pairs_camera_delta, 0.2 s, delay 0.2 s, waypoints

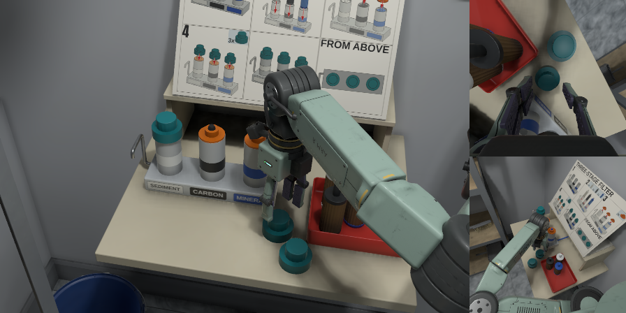R 84 85 1001, -2 76 65, -73 43 -52, 55. Base. Camera 791, 1 -76 -65

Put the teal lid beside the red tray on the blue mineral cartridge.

position x=+0 y=+8 z=+8 rotation rx=-0.1 ry=+0.3 rz=+0.3 | base forward=+0 left=+0 turn_left=+0.0
